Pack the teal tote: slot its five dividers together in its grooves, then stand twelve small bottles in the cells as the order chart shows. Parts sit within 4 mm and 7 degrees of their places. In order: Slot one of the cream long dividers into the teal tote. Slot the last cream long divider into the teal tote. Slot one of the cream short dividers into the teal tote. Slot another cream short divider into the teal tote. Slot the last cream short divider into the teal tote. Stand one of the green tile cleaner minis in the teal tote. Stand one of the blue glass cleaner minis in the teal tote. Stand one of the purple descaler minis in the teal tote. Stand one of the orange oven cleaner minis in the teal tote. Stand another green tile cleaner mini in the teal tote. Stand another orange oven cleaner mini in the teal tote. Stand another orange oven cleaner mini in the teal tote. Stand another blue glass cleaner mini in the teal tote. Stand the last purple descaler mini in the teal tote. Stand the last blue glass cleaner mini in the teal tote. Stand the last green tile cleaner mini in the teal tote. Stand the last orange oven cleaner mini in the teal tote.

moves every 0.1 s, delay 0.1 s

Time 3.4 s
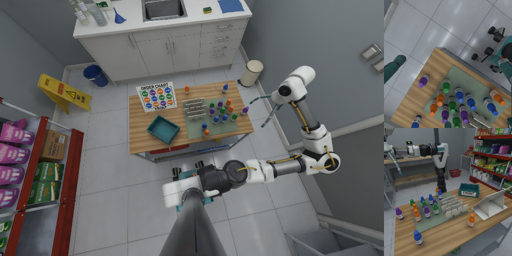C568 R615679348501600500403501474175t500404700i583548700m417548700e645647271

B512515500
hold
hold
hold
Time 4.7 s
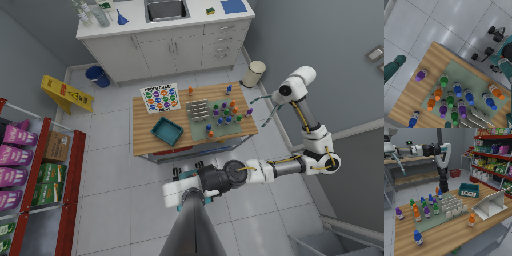C568 R614680348500600500403500474175t500404700i583548700m417548700e643647271

R492503502500499500500t500505500i496498500m504498500
R484508505500497500500t500510500i491495500m509495500
R471515511500492500500t500512500i490494500m510494500
R461521516500487500500t500511500i491494500m509494500
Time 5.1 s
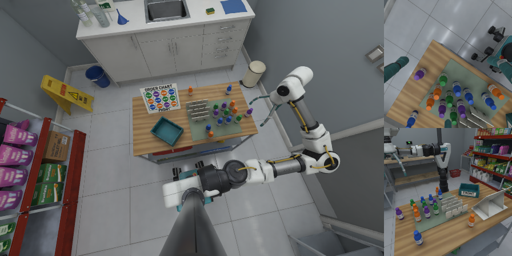C568 R612682349500600500404500473163t500412700i576544700m424544700e643647272

R454526519500482500500t500511500i491495500m509495500
R451528521500479500500t500511500i490495500m510495500
R450528521500477500500t500511500i490495500m510495500
R450527521501476500500t500511500i490494500m510495500
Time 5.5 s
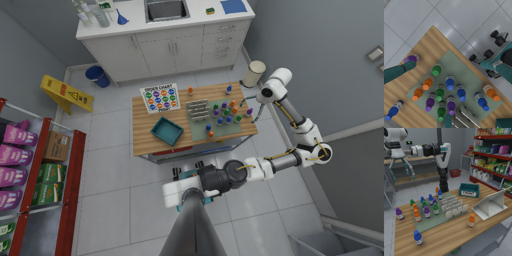C568 R598690356500600499411500454135t500426700i564537700m436537700e641650280

R449527520501476500500t500511500i491494500m509494500
R450526521501476501500t500511500i490494500m509494500
R450525521500476501500t500511500i490494500m510494500
R450525521500476500500t500511500i490494500m510494500
